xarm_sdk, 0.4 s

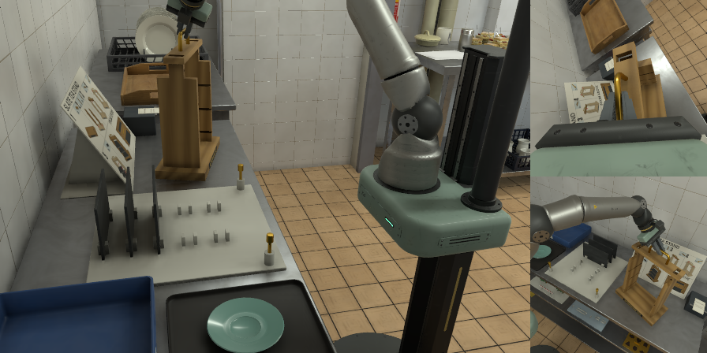R 537 -465 406, 14 -63 -76, -87 29 -39, 11. Base. Camera 671 949 650, -24 -86 -45, -97 25 2
arm.set_servo_cartesian([537.4, -465.2, 406.2, -152.6, -30.9, -123.0])
arm.set_gripper_position(87)
base.move(0.0, 0.0, 0.0)

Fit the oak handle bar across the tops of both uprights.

arm.set_servo_cartesian([538.1, -464.5, 382.5, -152.6, -30.9, -123.0])
arm.set_gripper_position(2)
base.move(-0.2, 0.0, 0.0)
